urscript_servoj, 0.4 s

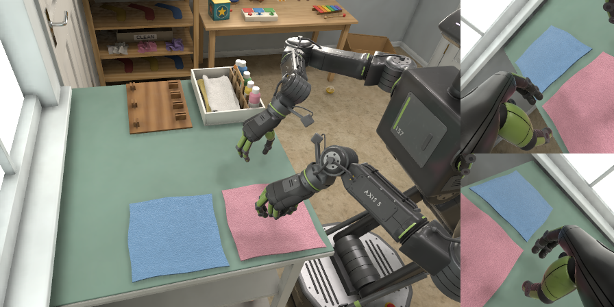R joints 86 39 -79 109 59 -81 60, 513 -104 954, -2 0 -100, 98 18 -2, 47, tips 15 16 124, 24 78 125, 6 78 125, -10 40 66, -21 39 59. L joints 94 39 -88 109 63 -76 63, 516 106 955, -2 0 -100, -99 16 2, 47, tips 15 -16 124, 24 -78 126, 7 -78 125, -10 -41 65, -22 -39 60. Torso joints 360. Base. Camera 805 594 1682, -21 -68 -70, -97 22 7
servoj([1.5035, 0.6723, -1.3719, 1.9098, 1.0344, -1.4190, 1.0508]) # right
rq_move(131) # right
set_thumb([0.015, 0.016, 0.124]) # right
set_index([0.024, 0.078, 0.125]) # right
set_middle([0.006, 0.078, 0.125]) # right
set_ring([-0.010, 0.040, 0.066]) # right
set_little([-0.021, 0.039, 0.059]) # right
servoj([1.6347, 0.6875, -1.5333, 1.9014, 1.0928, -1.3256, 1.1051]) # left
rq_move(131) # left
set_thumb([0.015, -0.016, 0.124]) # left
set_index([0.024, -0.078, 0.126]) # left
set_middle([0.007, -0.078, 0.125]) # left
set_ring([-0.010, -0.041, 0.065]) # left
set_little([-0.022, -0.039, 0.060]) # left
set_torso([0.360])
set_base([0.000, 0.000, 0.0000])

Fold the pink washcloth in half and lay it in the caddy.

servoj([1.4730, 0.6779, -1.3866, 1.9562, 0.9875, -1.4144, 1.0950]) # right
rq_move(127) # right
set_index([0.024, 0.079, 0.125]) # right
servoj([1.6075, 0.7143, -1.5455, 1.9548, 1.0480, -1.3180, 1.1398]) # left
rq_move(125) # left
set_middle([0.007, -0.079, 0.125]) # left
set_ring([-0.010, -0.041, 0.066]) # left
set_little([-0.021, -0.040, 0.059]) # left
set_base([0.000, 0.000, -0.0001])
